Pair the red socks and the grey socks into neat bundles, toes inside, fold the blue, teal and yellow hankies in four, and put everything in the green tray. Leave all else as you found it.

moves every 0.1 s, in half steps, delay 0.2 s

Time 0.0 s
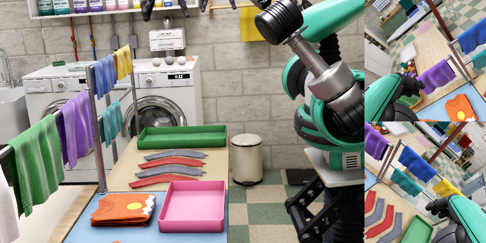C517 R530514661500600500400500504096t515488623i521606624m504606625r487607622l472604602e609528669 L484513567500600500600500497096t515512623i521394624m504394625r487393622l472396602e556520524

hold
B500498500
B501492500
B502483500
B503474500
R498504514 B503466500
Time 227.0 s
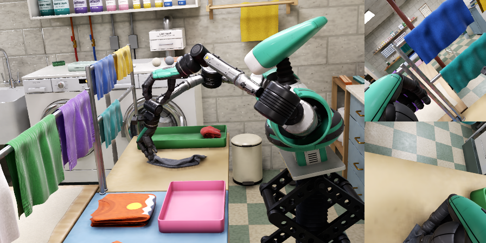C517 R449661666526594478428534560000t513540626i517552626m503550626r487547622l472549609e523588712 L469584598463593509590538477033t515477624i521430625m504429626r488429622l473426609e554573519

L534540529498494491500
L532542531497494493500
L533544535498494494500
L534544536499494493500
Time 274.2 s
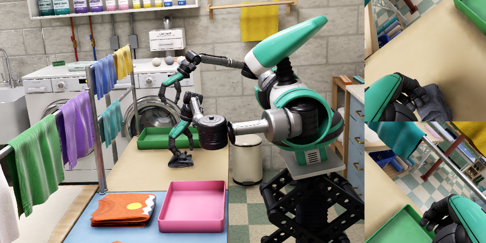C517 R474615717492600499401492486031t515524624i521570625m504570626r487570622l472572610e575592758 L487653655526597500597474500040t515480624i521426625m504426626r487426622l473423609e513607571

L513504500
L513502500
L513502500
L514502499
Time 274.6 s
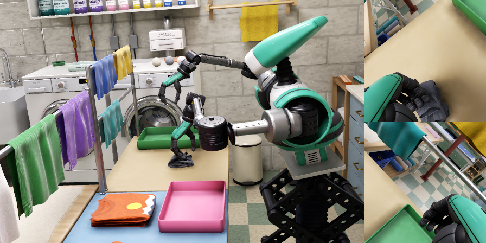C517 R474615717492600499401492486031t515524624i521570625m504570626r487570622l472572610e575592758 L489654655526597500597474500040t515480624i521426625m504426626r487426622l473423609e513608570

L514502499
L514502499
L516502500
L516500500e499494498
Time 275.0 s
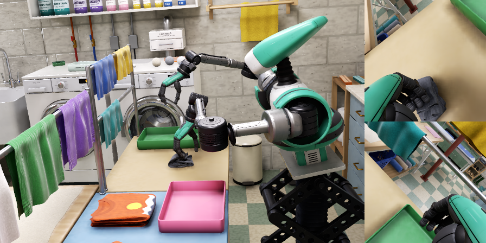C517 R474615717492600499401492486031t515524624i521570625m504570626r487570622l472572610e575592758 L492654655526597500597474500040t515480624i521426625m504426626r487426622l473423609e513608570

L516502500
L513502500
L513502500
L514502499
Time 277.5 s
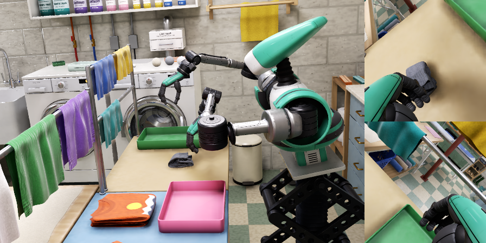C517 R474615717492600499401492486031t515524624i521570625m504570626r487570622l472572610e575592758 L505648653524597500597476499038t515480624i521426625m504427625r487427622l473425609e513606569

L495458471502506519500t500496500i500501500m500501500l500501500e507470467
L494454467501508520500t501490498i500505499m500503499
L492452465501508520500t500499500i500500501m499500500
L490450462501506520500t500504501i500500501m500500501
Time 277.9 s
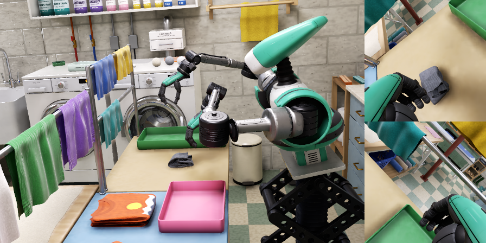C517 R474615717492600499401491486031t515524624i521570625m504570626r487570622l472572610e575592758 L503641648512599500599488495030t515473624i521429625m504429625r487428622l473426609e514601562

L487448459501506520500m500499501
L485446456499506518500
L484444454501506517500
L482444453501506517500
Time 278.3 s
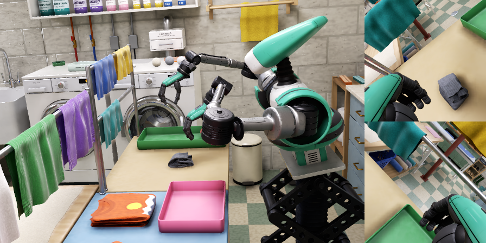C517 R474615717492600499401492486031t515524624i521570625m504570626r487570622l472572610e575592758 L500630639497600500599503490033t515477624i521429626m504429625r487428622l473427609e517596553

L480442452502506519500e529476443
L477442452502506519500
L474440452501506517500
L472442453501506517500
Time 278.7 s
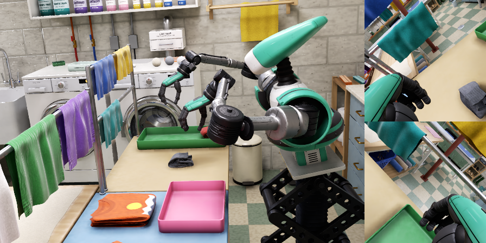C517 R474615717492600499401492486031t515524624i521570625m504570626r487570622l472572610e575592758 L496618630484599502598516486033t515477625i521429626m504429625r487428622l473427609e523592541

L471444451503506516500
L468446451503506516500
L467446452503506513500
L465446454503504513500
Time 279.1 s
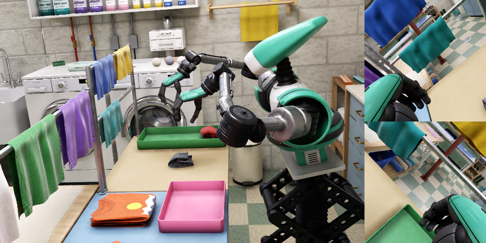C517 R474615717492600499401491486031t515524624i521570625m504570626r487570622l472572610e575592758 L489606620473596504595527482033t515477625i521429626m504429625r487428622l473427609e530592531

L465448454503504513500
L465452456502504512500
L466454458503504510500
L465458459503502507500e525498477
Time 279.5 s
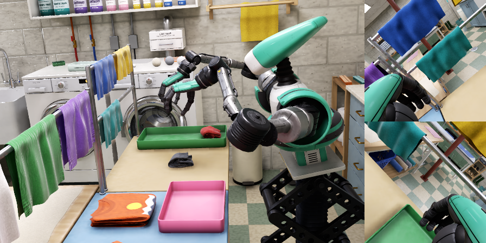C517 R474615717492600499401492486031t515524624i521570625m504570626r487570622l472572610e575592758 L482595610465593506591536479033t515477625i521429626m504429625r487428622l473427609e536592524

L464460462502502506500
L468464467502502506500
L469466468502502506500
L472472471503502503500
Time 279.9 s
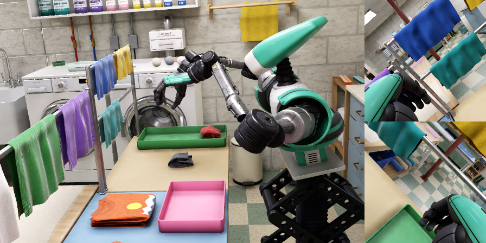C517 R474615717492600499401492486031t515524624i521570625m504570626r487570622l472572610e575592758 L474587602461591509589540478033t515477625i521429626m504429625r487428622l473427609e540592521

L476476476
L486486486501500502500
L496494495
hold
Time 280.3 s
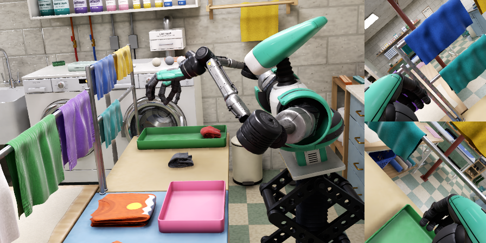C517 R474615717492600499401492486031t515524624i521570625m504570626r487570622l472572610e575592758 L470582597459591510588542478033t515477625i521429626m504429625r487428622l473427609e541592520

hold
R503504488500492500500t500498500i500503500m500502500r500502500l500503500
R503508475502484499500t500492500i500508500m500508500r500508500l500508500
R505510465500478497500t500487500i500513500m500513500r500513500l501512500
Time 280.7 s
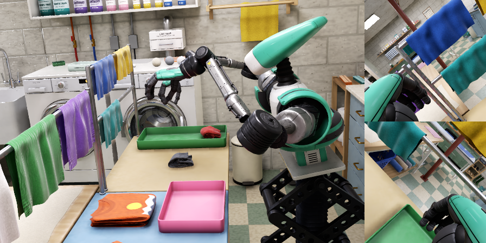C517 R474615716492600499402492484032t515524624i521570625m504570626r487571622l472573610e575592758 L470582597459591510588542478033t515477625i521429626m504429625r487428622l473427609e542592520

R506512462500476497500t500483500i500516500m500516500r500515500l501513500
R506514459502474496500t500482500i500517500m500517500r500517500l500513498e489490496
R506516457502472496500t500483500i500516500m500516500r500516499l500512496e488484494
R506516454500472497500l500510496
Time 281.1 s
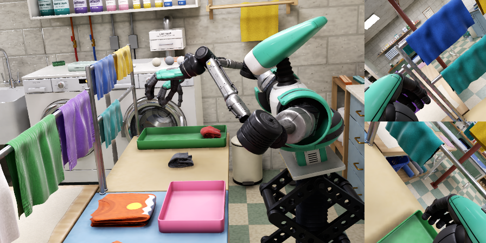C517 R475618709494600499405494468069t515505625i521589626m504589626r487589622l473590609e573591758 L470582597459591510588542478033t515477625i521429626m504429625r487428622l473427609e542592520

R508518453500470497500
R507520451502468496500l499504498
R507522451502468496500
R507522448500468497500
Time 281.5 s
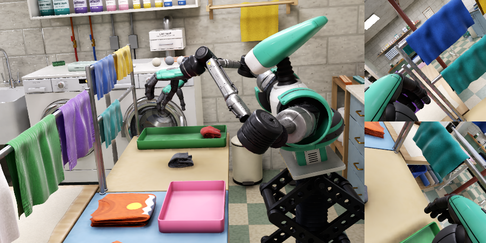C517 R477621699497600499415497448090t515494625i521599625m504599626r487599621l473599605e569589756 L470582597459591510588542478033t515477625i521429626m504429625r487428622l473427609e542592520

R507522448500466497500
R507524448500466497500
R507526445500466497500
R507528445499466498500e469490484
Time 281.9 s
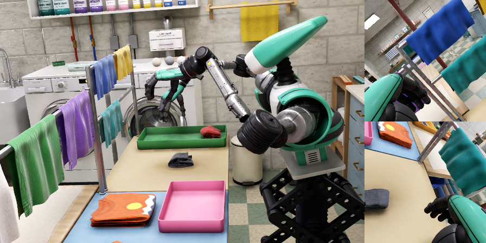C517 R478626688499600500429500429090t515494625i521599625m504599626r487599621l473597606e563587754 L470582597459591510588542478033t515477625i521429626m504429625r487428622l473427609e542592520

R507528445499464498500e469492484
R507526445500464500500
R508528443500462500500
R508530440498462501500
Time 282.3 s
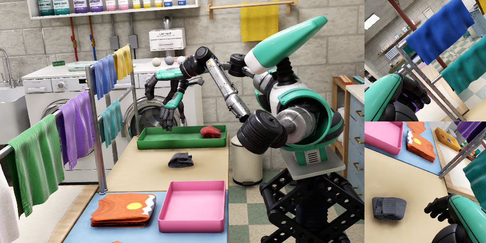C517 R480632677500600501450501413090t515494625i521599625m504599626r487599621l473597606e555586750 L470582597459591510588542478033t515477625i521429626m504429625r487428622l473427609e542592520

R508532443498464501500
R507532445498466501500
R507532451500468500500
R506532459500474500500e467504475
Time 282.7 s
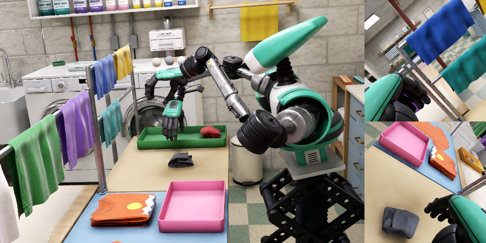C517 R481639664500600500475500403090t515494625i521599625m504599626r487599621l473597606e547588745 L470582597459591510588542478033t515477625i521429626m504429625r487428622l473427609e542592520

R504532466498478501500
R501532476498484501500
R502534483500490500500
R500536487500492500500
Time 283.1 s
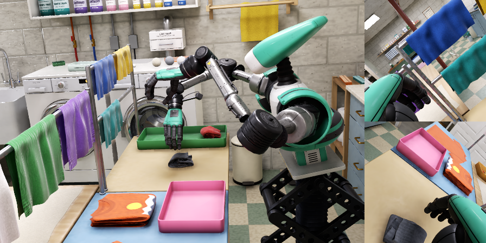C517 R482646657500600500491500400090t515494625i521599625m504599626r487599621l473597606e540590740 L470582597459591510588542478033t515477625i521429626m504429625r487428622l473427609e542592520

R500536490500494500500
R499534493500496500500
R501532494
R502530496e495506497
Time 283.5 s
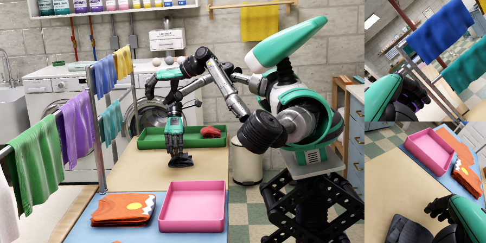C517 R482653655500600500496500400090t515494625i521599625m504599626r487599621l473597606e538593738 L470582597459591510588542478033t515477625i521429626m504429625r487428622l473427609e542592520

R502526499e495506497
R501522502e496508498
R501522502e500506500
R501520502
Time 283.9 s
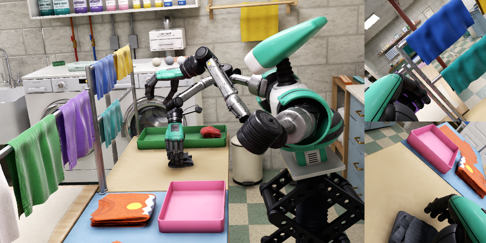C517 R482659654500600500496500400090t515494625i521599625m504599626r487599621l473597606e537595737 L470582597459591510588542478033t515477625i521429626m504429625r487428622l473427609e541593520

R500518500
R500520500
R500514500
R500506500
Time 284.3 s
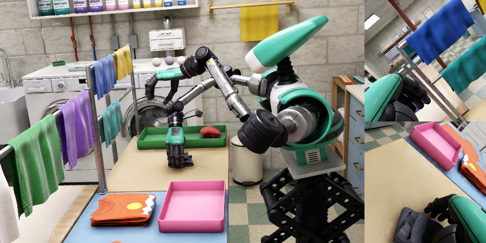C517 R482663655500600500496500400090t515494625i521599625m504599626r487599621l473597606e536596737 L470582597459591510588542478033t515477625i521429626m504429625r487428622l473427609e542592520

hold
Rm500501500
hold
Rt500502500i500497500m500498500r500496500l500497502
Rt500508500i500492500m500492500r500490500l500492503
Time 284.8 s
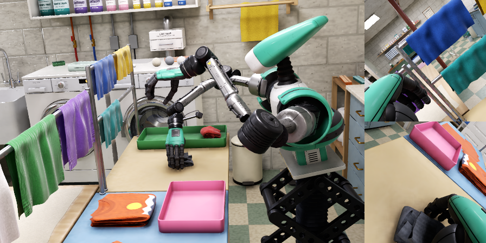C517 R482664654500600500496500400090t515494625i521599625m504599625r487599621l473597606e536597737 L470582597459591510588542478033t515477625i521429626m504429625r487428622l473427609e542592520

Rt500511500i500488500m500488500r500487500l500489503
Rt500510500i500489500m500487501r500487500l500491501
Rt500511500i500489500m500488501r500487500l500489500
Rt500511500i500488500m500488500r500488500l500489500
Rt500510500i500488500m500488500r500488500l500489500
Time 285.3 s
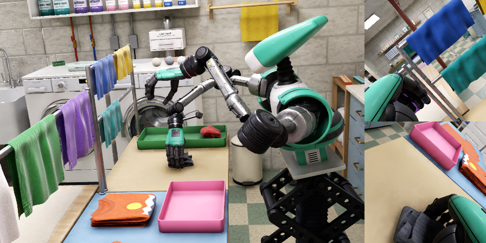C517 R482663654500600500496500400067t515505625i521585626m504589625r487583621l473584609e536596737 L470582597459591510588542478033t515477625i521429626m504429625r487428622l473427609e542592520

Rt500510500i500489500m500488500r500495500l500495500
Rt500510500i500494500m500489500r500496500l500497500
Rt500511500i500496500m500495500
Rt501504499i500496499r500495500l500496500
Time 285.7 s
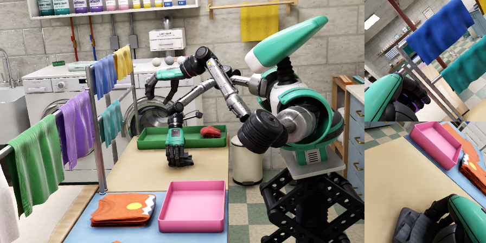C517 R482663654500600500496500400043t515515625i521572626m504574626r487571621l472573609e536596737 L470582597459591510588542478033t515477625i521429626m504429625r487428622l473427609e542592520

Rt501513497i500490498m500496499r500493500l500493500
Rt502521495i500487497m500493498r500493500l500493500
Rt502520495i500489497m500493498l500496500
Ri500492498m500494499r500496500l500497500
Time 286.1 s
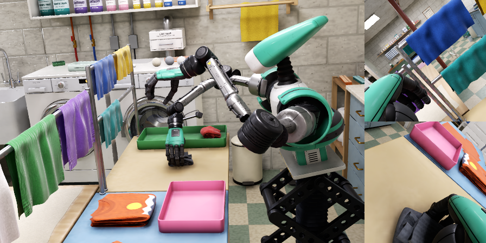C517 R482664654500600501496500400026t515525623i521564624m504569625r487565621l472567609e536596737 L470582597459591510588542478033t515477625i521429626m504429625r487428622l473427609e542592520

Rt500503500i500496500m500497500r500496500l500497500
Rt499499501i500497500m500499501r500496500l500496500
Rt499498501i500497500r500496500l500496500
Rt499498501m500499501r500496500l500497500
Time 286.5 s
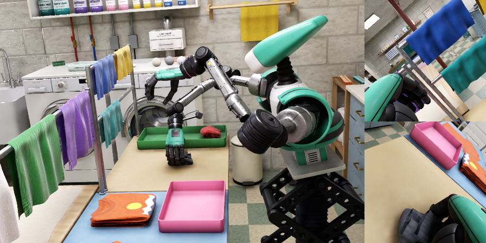C517 R482664654500600500496500400012t516534622i521559624m504562624r487560621l472562609e536596737 L470582597459591510588542478033t515477625i521429626m504429625r487428622l473427609e542592520

Rt500498501i500498501l500498500
Rl500498500
Rm500499500r500498500
Rm500498500r500497500l500498500
